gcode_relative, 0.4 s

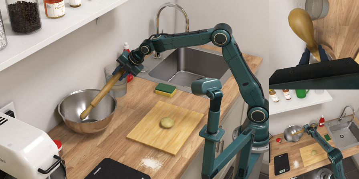R 610 140 206, 63 11 -77, -74 -20 -64, 29. Camera -268 1358 1097, 46 -70 -54, -85 -53 -2

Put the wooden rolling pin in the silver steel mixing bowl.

G91 G1 X2.6 Y10.5 Z-14.7 A0.0 B0.0 C0.0 S0.3
